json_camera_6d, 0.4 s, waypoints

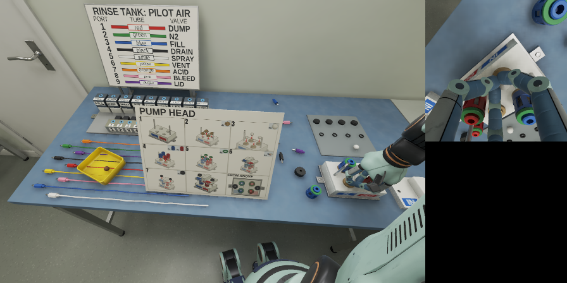R 457 132 568, 0 60 80, -25 -78 58, 2, tips 0 -2 143, 11 4 144, -12 4 144. Base. Head -10 53. Camera 610, 0 -60 -80
{"arm": {"position": [0.457, 0.132, 0.568], "rotation": [-0.968, 0.201, -0.152, -0.252, -0.775, 0.579], "gripper": 0.002, "thumb": [0.000, -0.002, 0.143], "index": [0.011, 0.004, 0.144], "middle": [-0.012, 0.004, 0.144]}, "base": [0.000, 0.000, 0.000], "head": [-0.176, 0.926]}

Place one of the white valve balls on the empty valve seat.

{"arm": {"position": [0.457, 0.132, 0.569], "rotation": [-0.968, 0.201, -0.152, -0.252, -0.775, 0.579], "gripper": 0.029, "thumb": [0.000, -0.023, 0.147], "index": [0.021, 0.012, 0.147], "middle": [-0.021, 0.012, 0.147]}, "base": [0.000, 0.000, 0.000], "head": [-0.176, 0.926]}
